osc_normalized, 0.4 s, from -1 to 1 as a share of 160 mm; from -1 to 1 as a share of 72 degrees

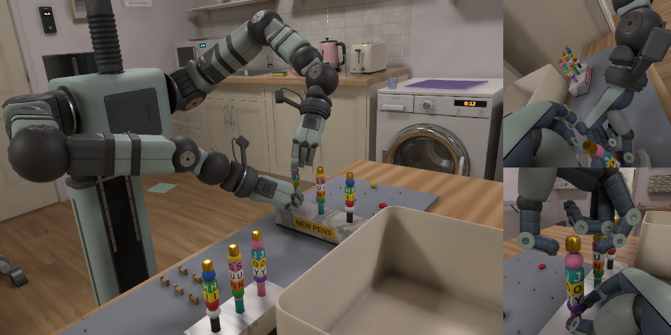R 540 102 67, -6 74 -67, 100 8 0, 2, tips 14 29 104, 14 48 105, 6 38 53, -8 36 47. L 542 104 140, -23 -14 -96, -53 85 0, 19, tips 14 -17 91, 15 -60 92, 6 -37 62, -8 -34 55. Base. Camera 1003 -509 410, -65 69 -32, 74 67 -8

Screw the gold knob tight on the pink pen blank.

[0.000, 0.000, 0.000, 0.000, 0.000, 0.000, 1.00, 0.000, 0.000, 0.000, 0.000, 0.000, 0.000, 0.000, 0.000, 0.000, 0.000, 0.000, 0.000, -0.001, 0.006, 0.017, -0.001, 0.001, 0.118, 0.59, 0.000, 0.000, 0.000, -0.007, 0.005, -0.004, 0.000, 0.000, 0.000, 0.000, 0.000, 0.000, 0.000, 0.000, 0.000]
